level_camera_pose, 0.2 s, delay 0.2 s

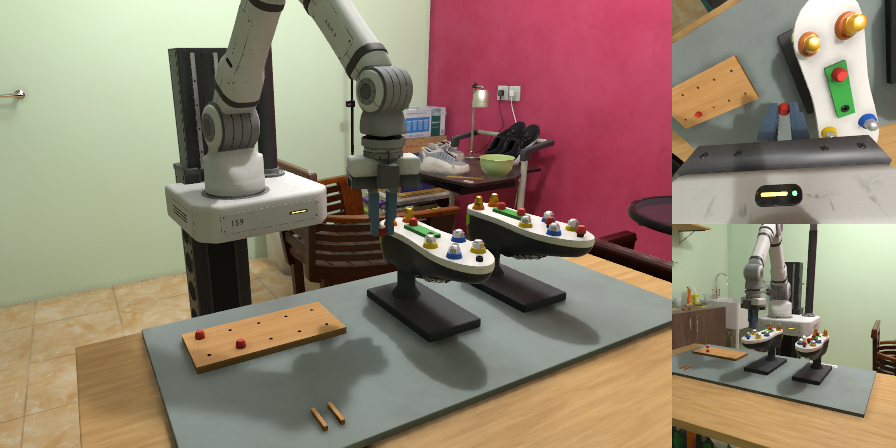R 73 263 818, 0 100 1, 99 0 15, 14. Base. Camera 445, -1 30 95, 100 2 0
R518566454500600501599500515014 B500500500

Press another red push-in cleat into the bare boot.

R537561455500600501596500527000
